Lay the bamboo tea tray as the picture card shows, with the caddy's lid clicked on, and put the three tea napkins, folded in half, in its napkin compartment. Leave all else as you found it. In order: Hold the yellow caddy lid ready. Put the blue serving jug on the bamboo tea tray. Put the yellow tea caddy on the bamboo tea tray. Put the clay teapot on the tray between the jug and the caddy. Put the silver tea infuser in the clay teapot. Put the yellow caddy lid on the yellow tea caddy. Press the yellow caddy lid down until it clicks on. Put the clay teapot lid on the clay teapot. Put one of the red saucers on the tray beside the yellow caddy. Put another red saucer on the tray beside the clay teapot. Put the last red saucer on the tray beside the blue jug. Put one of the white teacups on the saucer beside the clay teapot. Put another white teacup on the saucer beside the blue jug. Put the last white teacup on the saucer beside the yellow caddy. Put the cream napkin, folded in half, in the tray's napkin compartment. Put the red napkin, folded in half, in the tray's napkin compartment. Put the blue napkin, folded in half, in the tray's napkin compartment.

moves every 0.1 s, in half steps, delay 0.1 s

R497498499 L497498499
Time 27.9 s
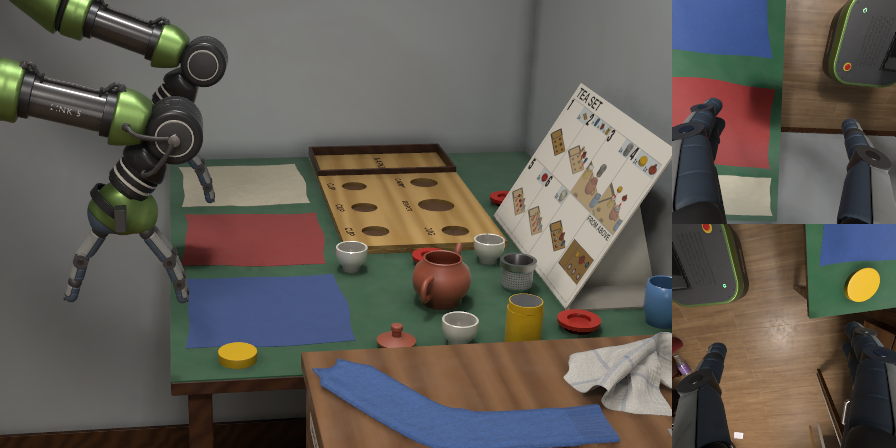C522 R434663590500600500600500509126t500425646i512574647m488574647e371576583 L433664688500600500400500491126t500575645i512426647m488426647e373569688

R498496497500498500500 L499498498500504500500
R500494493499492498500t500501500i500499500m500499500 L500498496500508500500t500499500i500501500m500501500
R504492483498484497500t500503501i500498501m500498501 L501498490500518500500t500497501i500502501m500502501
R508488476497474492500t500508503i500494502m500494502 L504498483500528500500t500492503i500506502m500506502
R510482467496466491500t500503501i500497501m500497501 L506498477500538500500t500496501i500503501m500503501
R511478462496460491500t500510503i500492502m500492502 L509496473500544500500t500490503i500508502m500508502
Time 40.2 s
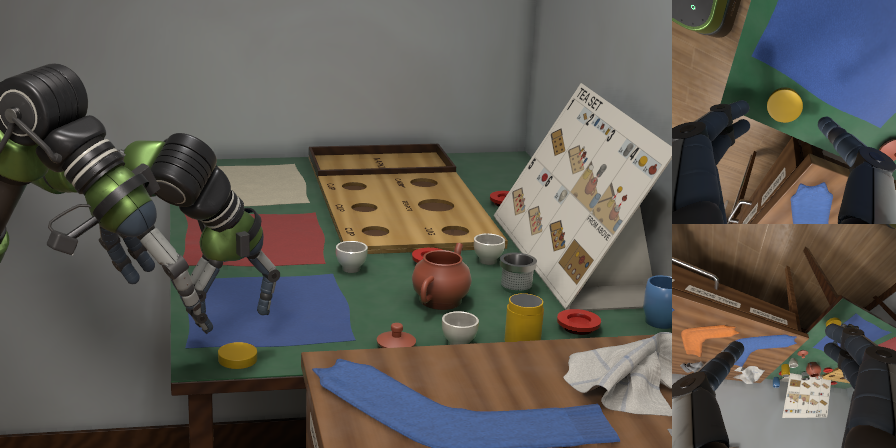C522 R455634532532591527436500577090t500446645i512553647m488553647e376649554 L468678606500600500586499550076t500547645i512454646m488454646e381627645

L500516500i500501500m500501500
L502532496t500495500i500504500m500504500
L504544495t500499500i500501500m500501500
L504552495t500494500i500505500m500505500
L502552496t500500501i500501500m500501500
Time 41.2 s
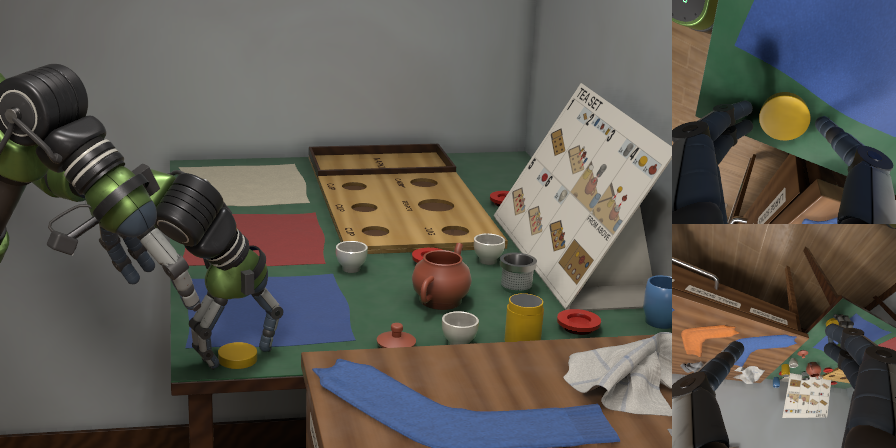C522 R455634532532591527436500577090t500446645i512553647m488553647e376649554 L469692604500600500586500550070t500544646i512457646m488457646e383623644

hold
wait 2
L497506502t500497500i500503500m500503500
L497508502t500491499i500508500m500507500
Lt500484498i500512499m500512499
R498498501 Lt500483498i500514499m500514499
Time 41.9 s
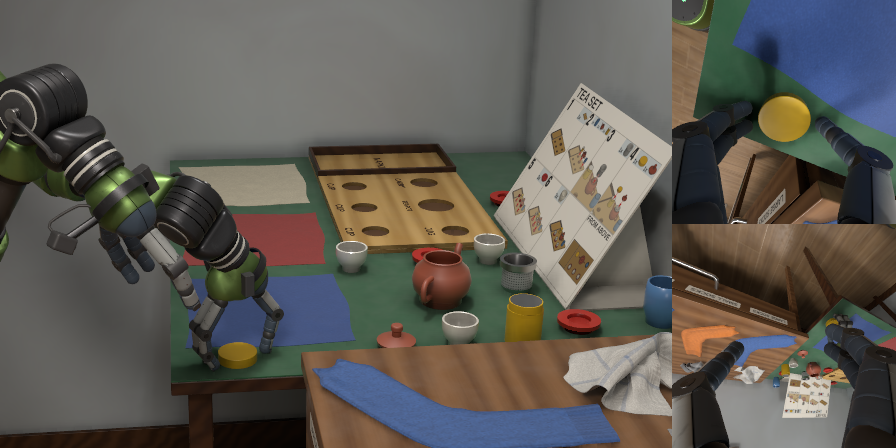C522 R455634532532591527436500577090t500446645i512553647m488553647e376649554 L470693604500600500587500550067t500542645i512458646m488458646e384622643

Lt500485498i500515499m500515499
Lt500488498i500515499m500513499
Lt500488497i500516498
Li500516498
Lt500488497
hold
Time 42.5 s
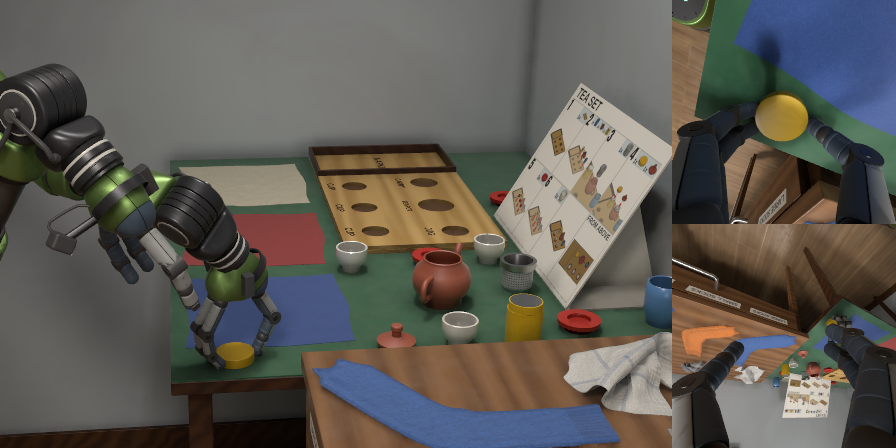C522 R455634531532591527436500577090t500446645i512553647m488553647e376649554 L469693604499600499587501550048t500531644i512465646m488467646e384622643

L496504505
L496498505
L496484505
L496468505
L497452507
L492448510500498500500
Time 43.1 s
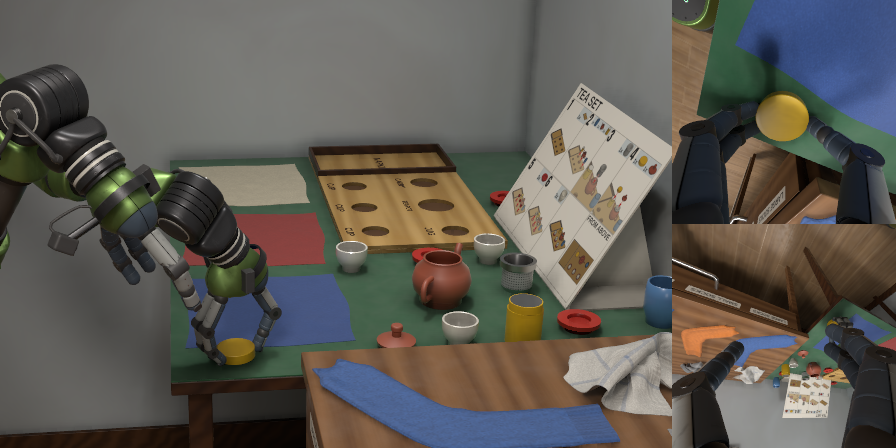C522 R455634532532591527436500577090t500446645i512553647m488553647e376649554 L470691604500600499586501550047t500531644i512466646m488468646e383624644

L487448525500496500500
L477450546500494500500
L467454571500490500500
L458454594500486500500
L450458614500484500500
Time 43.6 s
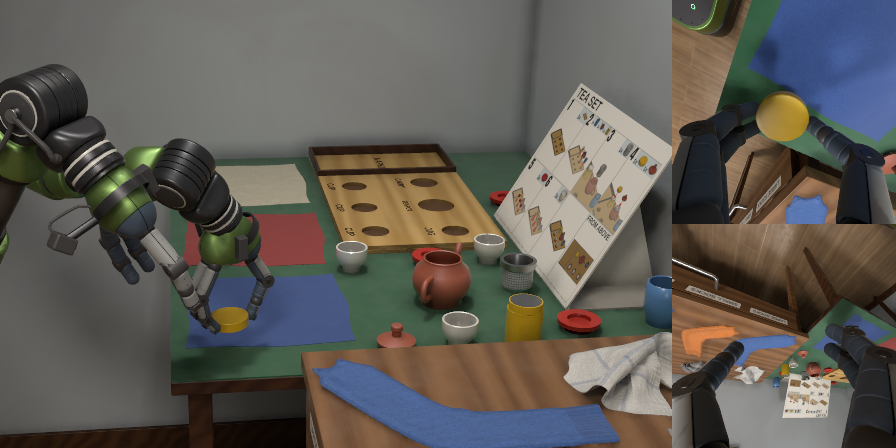C522 R455634531532591527436500577090t500446645i512553647m488553647e376649554 L466681611500600499584500553047t500531644i512466646m488468646e379631648

L444462624500482500500
L440466629501482502500
L439470630501480502500
L439474630501480502500
L439478630501480502500
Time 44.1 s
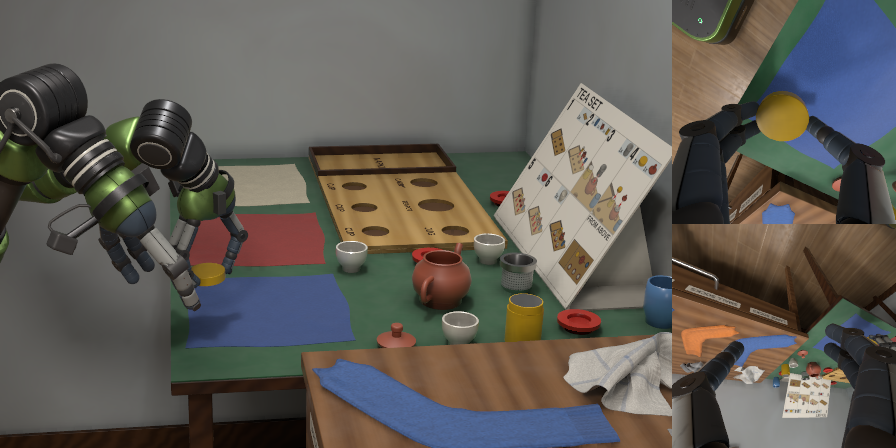C522 R455634532532591527436500577090t500446645i512553647m488553647e376649554 L455674635501600499577500563047t500531644i512466646m488468646e370645661

L439482627501480502500
L440486625501480502500
L441488619501480502500
L442490616501480502500
L441492615501480502500
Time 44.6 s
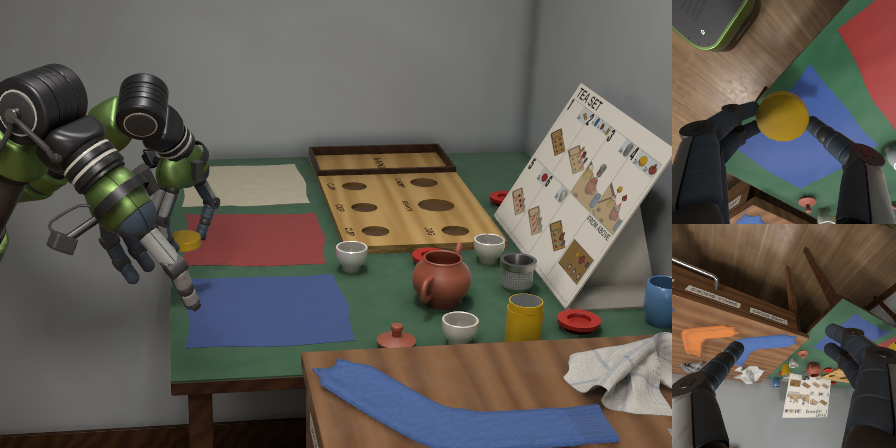C522 R455634532532591527436500577090t500446645i512553647m488553647e376649554 L444671660500600499568501573047t500531644i512466646m488468646e360654672

L441492615501480502500
L438494614501480502500
L438494614500478500500
L435494613500478500500
L434494612500478500500
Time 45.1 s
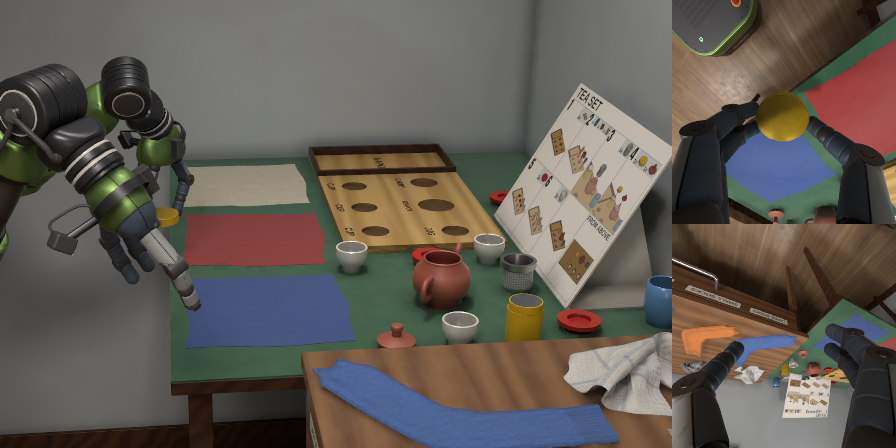C522 R455634531532591527436500577090t500446645i512553647m488553647e376649554 L432669682500600499557501582047t500531644i512466646m488468646e351659681

L433496610503478501500
L431498607503478501500
L429498603501478502500
L426498603501478502500
L424498599501476502500
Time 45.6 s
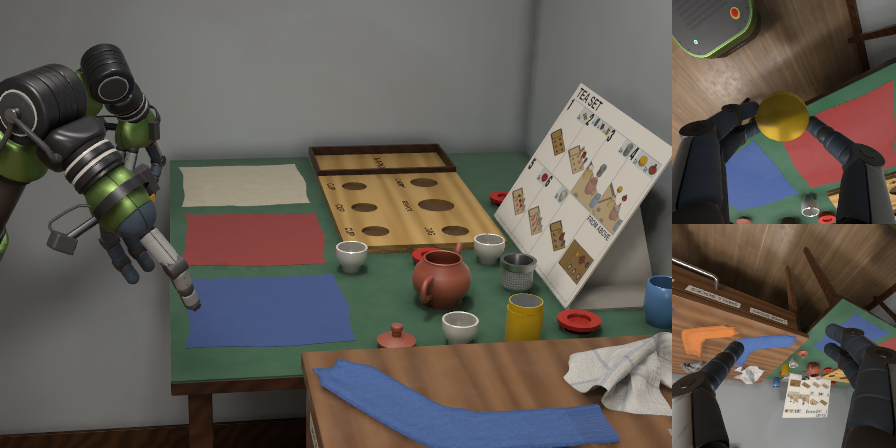C522 R455634532532591527436500577090t500446645i512553647m488553647e376649554 L419669703500600499544501590047t500531644i512466646m488468646e341662687

L420500597500476500500
L416498595500476500500
L412500593500476500500
L410500589503476501500
L407500589503474501500
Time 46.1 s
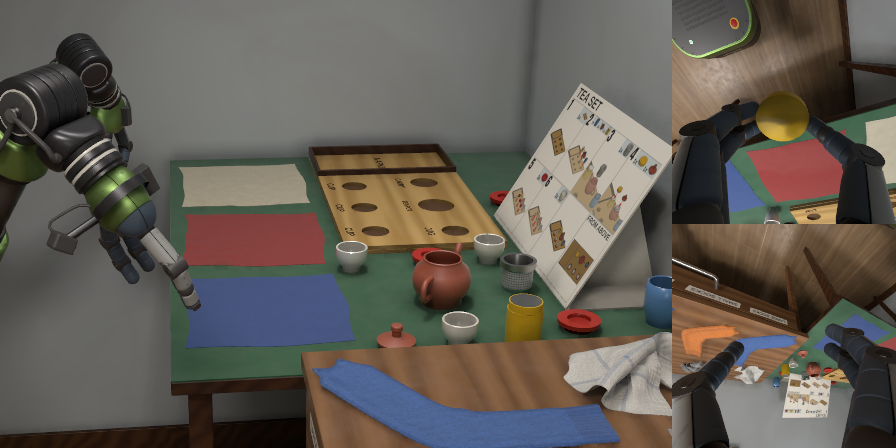C522 R455634532532591527436500577090t500446645i512553647m488553647e376649554 L403669723501600498528501596047t500531644i512466646m488468646e331664690

L405500585503474501500
L406498582501474502500
L417498570501478502500
L435498554501484502500
L456500535501490502500
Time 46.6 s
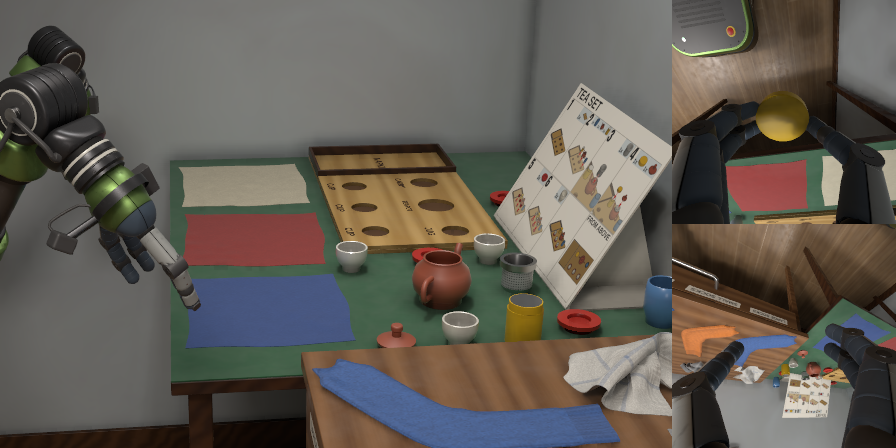C522 R455633532532591527436500577090t500446645i512553647m488553647e376649554 L385668738501600499512501599047t500531644i512466646m488468646e323665690

L476500518
hold
hold
hold
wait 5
B502501500
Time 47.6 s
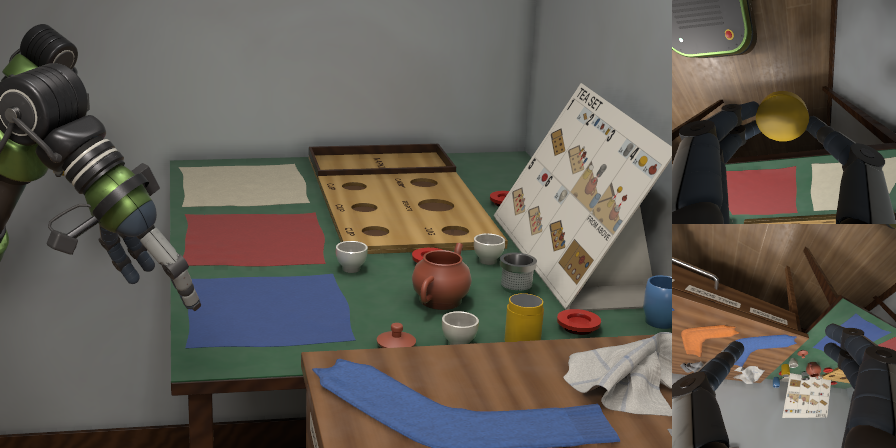C522 R455634532532591527436500577090t500446645i512553647m488553647e376649554 L381669742500600499509501600047t500531644i512466646m488468646e321665689

L498500501 B506503500
L500502500 B513507500
B520512500
B528516500
B534520500
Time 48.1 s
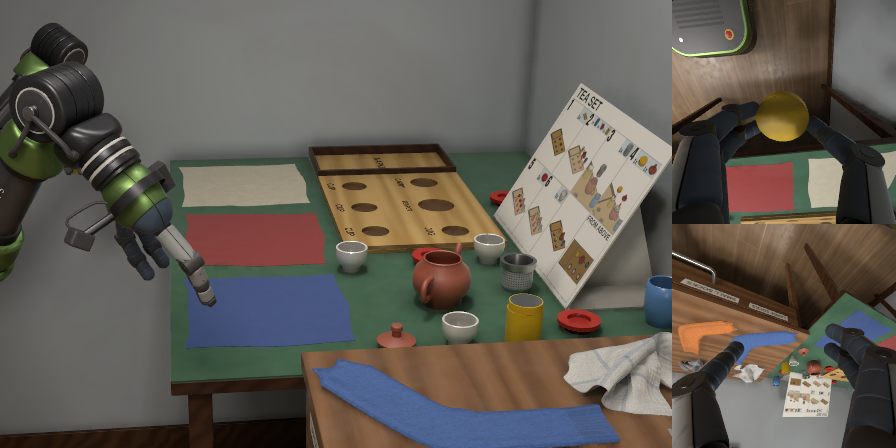C522 R461634535533591527436500577090t500446645i512553647m488553647e380649557 L387668745500600500509500600047t500531644i512466646m488468646e326665692

B540523500
B545526500
B550528500
B555531500
B558533501
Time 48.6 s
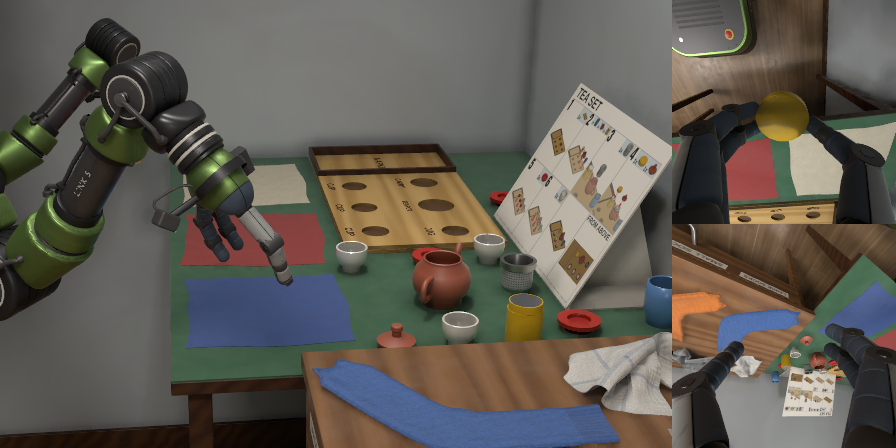C522 R482634550532591527436500577090t500446645i512553647m488553647e400649572 L408669760500600500509500600047t500531644i512466646m488468646e346665706

B561535501
B563536500
B565537500
B565538500
B565537500
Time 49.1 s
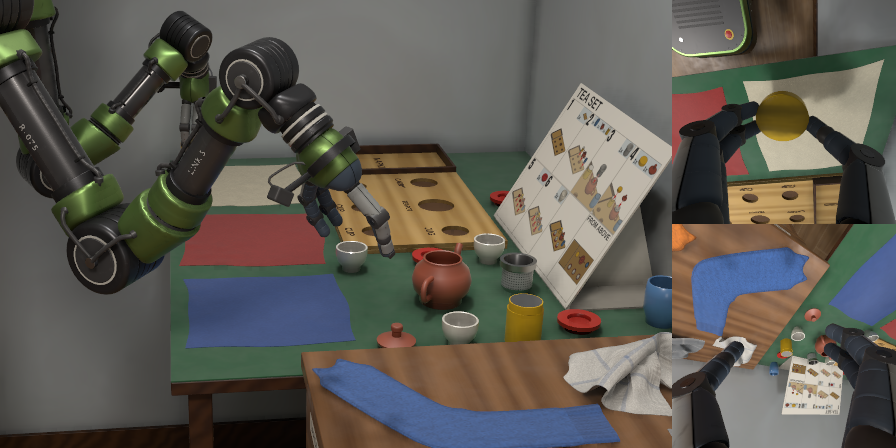C522 R513634572532591527436500576090t500446645i512553647m488553647e430649592 L439669782500600499509501600047t500531644i512466646m488468646e375665727

B564536500
B562535501
L497498499t500488498i500515497m500511498 B559534501
B555532500
B551530500
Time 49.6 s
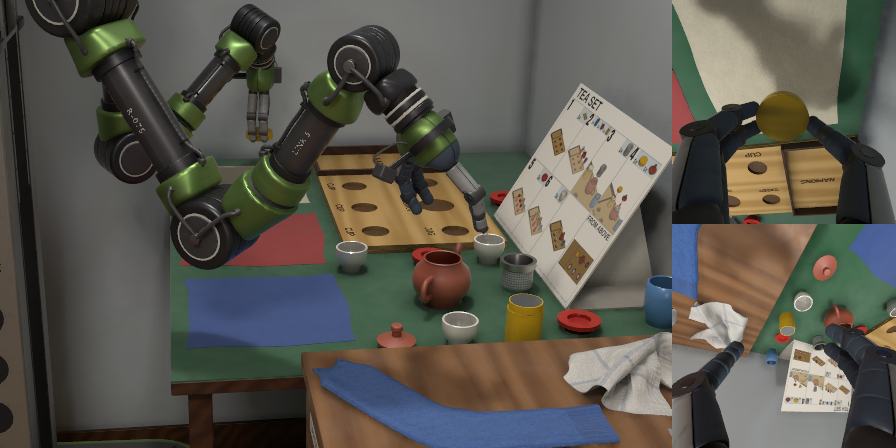C522 R544634594532591527435500576090t500446645i512553647m488553647e461649614 L469669803500600499508501600047t500532644i512466646m488469646e406665749

B546527500
B541523500
B535520500
B529516500
B522513500
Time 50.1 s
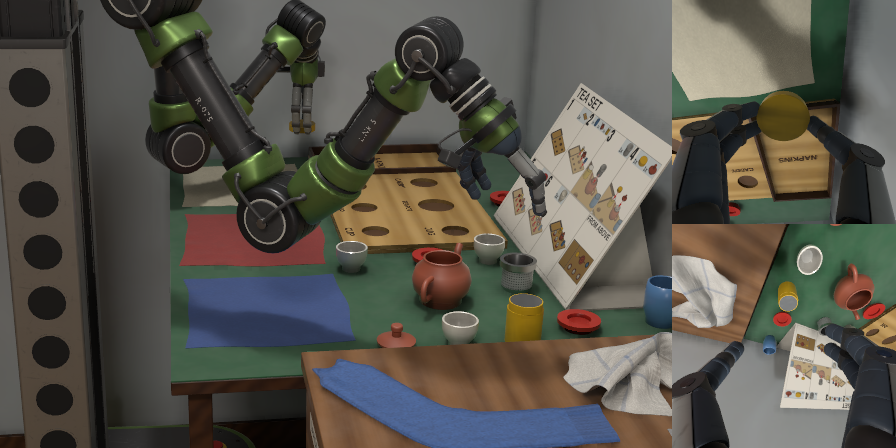C522 R564634608532591527435500576090t500446645i512553647m488553647e483649630 L489669818500600499508501600047t500532645i512467646m488469646e428665764

B515508500
B508505500
hold
hold
hold
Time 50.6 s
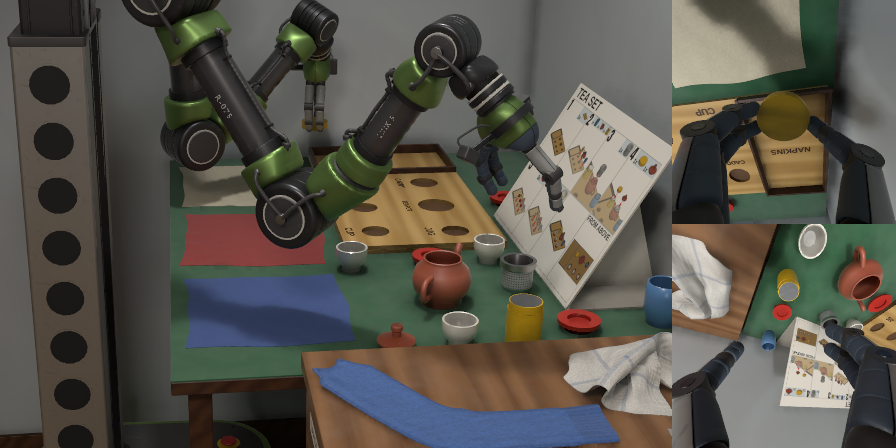C522 R569633612532591527435500576090t500446645i512553647m488553647e490649634 L494669822500600499509501600047t500532645i512467646m488469646e434665769

hold
hold
hold
hold
hold
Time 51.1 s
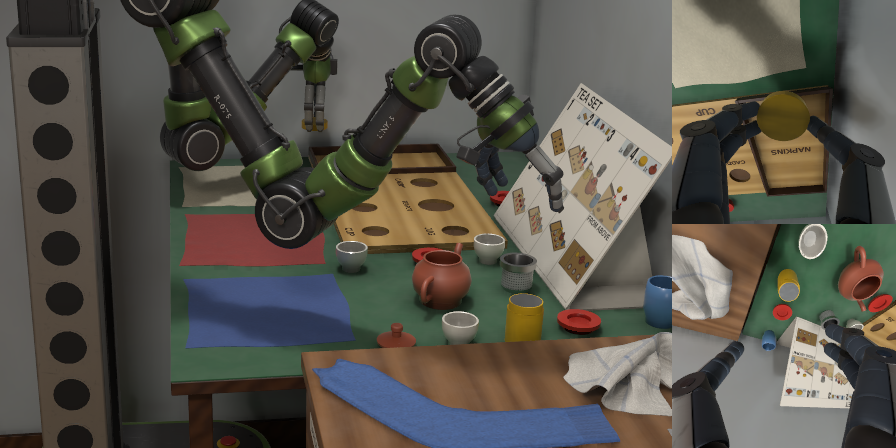C522 R569634612532591527435500576090t500446645i512553647m488553647e490649634 L495669822500600499509501600047t500532645i512467646m488469646e434665769

R511502502t500501500
R531508504502498499500
R562518508502494496500t500506500i500497500m500497500
R589528512504490495500t500503500
R606538517506488494500t500506500i500495500m500495500
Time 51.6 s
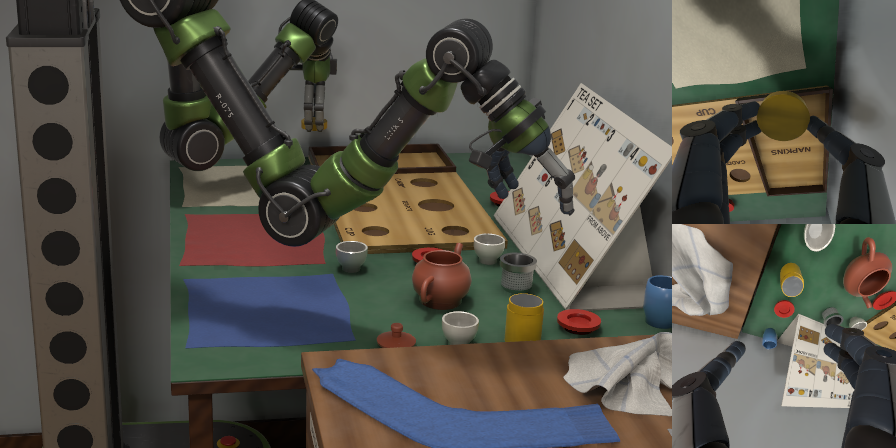C522 R575635612532590528434500575085t500449645i512552647m488552647e491648634 L494669821500600499509501600047t500532645i512467646m488469646e434665769

R615544519506488491500t500513500i500490500m500490500
R614550522506486491500t500503500i500498500m500498500
R613554524506486491500i500499500m500499500
R609558525506486491500t500495500
R606560527508484490500t500499500i500498500m500498500
